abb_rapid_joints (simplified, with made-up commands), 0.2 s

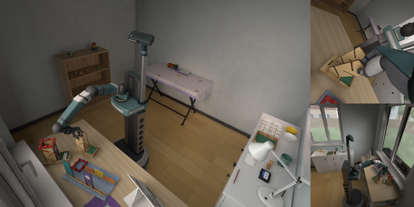R joints -12 64 59 98 159, 559 107 195, -15 18 -97, -88 -48 5, 1, tips 14 38 124, 21 53 125, 4 55 124. Torso joints 704. Base. Camera 831 1226 1284, -59 -58 -56, -74 67 8
MoveAbsJ [-12.3,64.3,59.3,98.1,159.5], v10, fine, tool0;
g_MoveTo 1.2;
Set_thumb [13.8,38.0,124.0];
Set_index [21.0,53.3,124.8];
Set_middle [3.9,54.9,124.2];
Set_torso [704.4];
Set_base [0.0,0.0,0.0];

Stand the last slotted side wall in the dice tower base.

MoveAbsJ [-12.1,64.6,59.2,97.9,159.4], v10, fine, tool0;
g_MoveTo 0.0;
Set_thumb [16.5,51.5,119.3];
Set_index [20.3,44.8,121.3];
Set_middle [4.4,49.9,122.0];
